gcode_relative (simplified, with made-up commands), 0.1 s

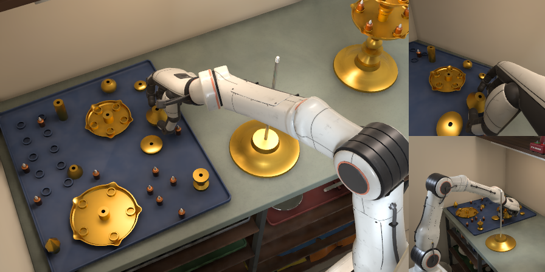R 727 92 32, 14 31 -94, 96 -26 6, 30, tips 23 32 159, 23 102 159, 9 63 89, -15 60 80, -31 59 73. Base. Camera -40 506 1182, 46 -34 -82, -60 -80 -1

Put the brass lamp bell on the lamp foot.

G91 G1 X0.0 Y-7.6 Z21.4 A0.0 B0.0 C0.5 S15.1
